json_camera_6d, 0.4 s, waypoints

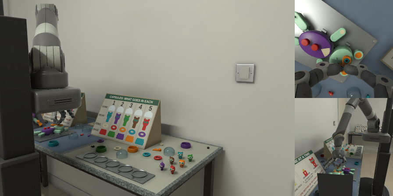R -548 155 1485, 3 99 15, 13 -15 98, 5, tips 0 -19 159, 30 125 157, 0 10 160, -30 125 157. Base. Camera 441, 1 -99 -15
{"arm": {"position": [-0.548, 0.155, 1.485], "rotation": [-0.991, 0.006, 0.135, 0.132, -0.154, 0.979], "gripper": 0.005, "thumb": [0.000, -0.019, 0.159], "index": [0.030, 0.125, 0.157], "middle": [0.000, 0.010, 0.160], "ring": [-0.030, 0.125, 0.157]}, "base": [0.000, 0.000, 0.000]}

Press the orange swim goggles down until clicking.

{"arm": {"position": [-0.548, 0.155, 1.485], "rotation": [-0.906, -0.061, 0.419, 0.423, -0.136, 0.896], "gripper": 0.000, "thumb": [0.000, -0.011, 0.158], "index": [0.030, 0.125, 0.157], "middle": [0.000, 0.006, 0.159], "ring": [-0.030, 0.124, 0.157]}, "base": [0.001, 0.000, 0.000]}
